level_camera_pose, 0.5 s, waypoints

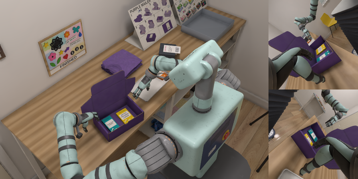R 45 1060 966, -12 98 13, -75 0 -67, 78, tips 13 -6 105, 18 85 106, 3 85 105. L -205 1042 739, 11 98 14, -63 18 -75, 64, tips 12 -1 104, 18 -77 106, 3 -77 106. Base. Camera 1974, 0 73 68, 100 0 0
R511765491488598513425500433078t500500500i500500500m500500500 L449761435511598514437518425064t500500500i500500500m500500500 B500500500

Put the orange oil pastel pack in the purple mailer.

R530767522487598512432500427078t500501500m500501500 Lt500499500
